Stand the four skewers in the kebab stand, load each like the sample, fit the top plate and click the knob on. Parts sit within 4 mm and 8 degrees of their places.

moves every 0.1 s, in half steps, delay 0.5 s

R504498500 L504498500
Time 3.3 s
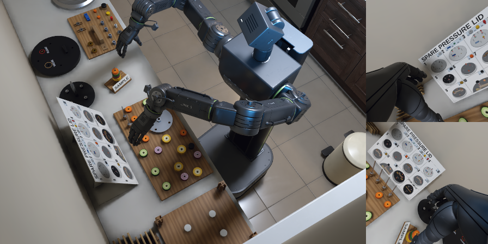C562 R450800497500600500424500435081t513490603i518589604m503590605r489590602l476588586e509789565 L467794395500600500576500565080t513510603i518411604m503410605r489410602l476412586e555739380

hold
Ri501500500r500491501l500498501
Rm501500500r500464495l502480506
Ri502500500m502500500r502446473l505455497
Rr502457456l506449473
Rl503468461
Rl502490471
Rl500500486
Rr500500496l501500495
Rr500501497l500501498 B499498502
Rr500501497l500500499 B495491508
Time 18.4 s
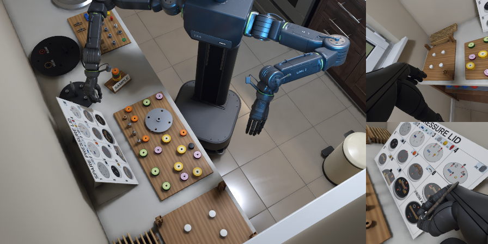C562 R405841462526596486452500412007t513528604i521546606m505549605r492535547l482534543e418784562 L572800410500600500535500594080t513510603i518411604m503410605r489410602l476412586e649759465

R394580534500496502500e496532450
R398588533
R408588531
R431578523500498502500
R457564515
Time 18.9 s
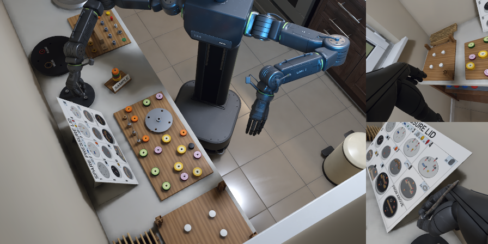C562 R388842467526596487455501411006t513528604i520546606m505548604r492536547l481535542e417786559 L572800410500600500535500594080t513510603i518411604m503410605r489410602l476412586e649759465

R481542509
R494522506500500502500
Rt501513496
hold
R502500502500500502500
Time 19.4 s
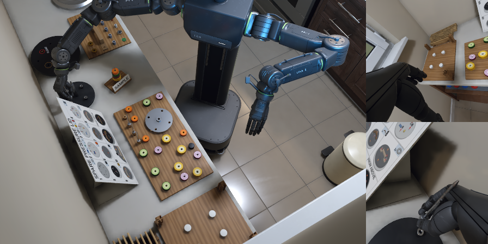C562 R370858473527596488456501410006t513528604i520546606m505548605r492536547l481535542e418795548 L572800410500600500535500594080t513510603i518411604m503410605r489410602l476412586e649759465

hold
hold
hold
R502502500
R504506500
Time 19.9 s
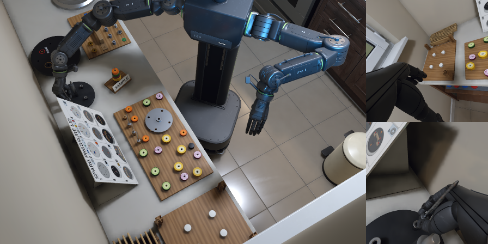C562 R369862473526596488457500410007t513528604i520546606m505548605r492536547l481535542e418796547 L572800410500600500535500594080t513510603i518411604m503410605r489410602l476412586e649759465

R504510498
R504512500
R504512500
R502512502
R502512502
R502512502
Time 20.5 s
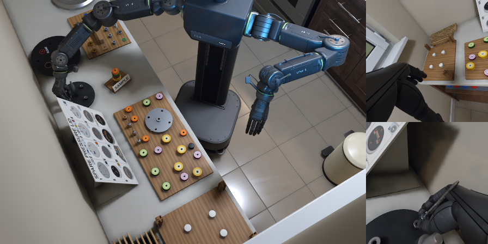C562 R369864473526596488457500410007t513528604i520546606m505548605r492536547l481535542e418797546 L572800410500600500535500594080t513510603i518411604m503410605r489410602l476412586e649759465

R502512502
R502514500
R500512500
R500512500
R500510502
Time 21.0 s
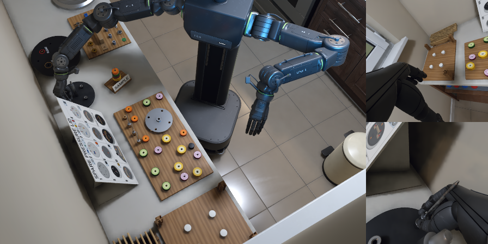C562 R369866473526596488457500410007t513528604i520546606m505548605r492536547l481535542e419798545 L572800410500600500535500594080t513510603i518411604m503410605r489410602l476412586e649759465

hold
hold
hold
Rt501511497i498493497m500497499
R500498502t500504499i499498499m500499500
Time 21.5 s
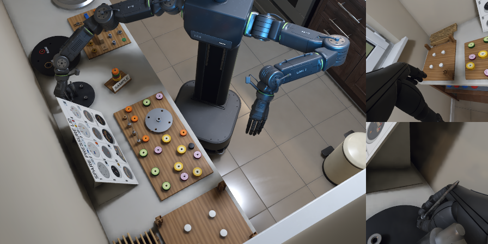C562 R369869473526596488457500410007t513528604i520546605m505548604r492536547l481535542e419800544 L572800410500600500535500594080t513510603i518411604m503410605r489410602l476412586e649759465

R500486502t500499500i500501500m500501500
R500466502t500499500i500501500m500502500
R500430502t500498500i500502500m500502500
R502394502t500498500i500502500m500503500 L502498504
R510368499500498500500t500495499i500507499m500506500r500499501l500500501
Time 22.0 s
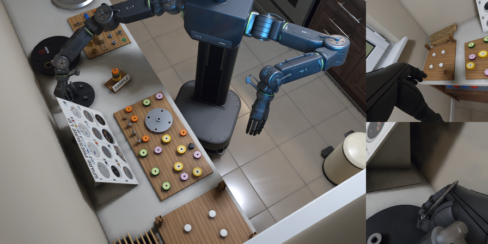C562 R369869473526596488457500410007t513527604i520546605m505548604r492536547l481535542e419800543 L573800410500600500535500594080t513510603i518411604m503410605r489410602l476412586e649759465

R520356495500496500500t500490500i500514500m500511501l500499503
R533354488500494500500t500488500i500516500m500513501r500499505l501499505
R547356483500492500500t500492500r500499504l500499503
R557360478500490500500
R565362477500490498500r500498503l500500501
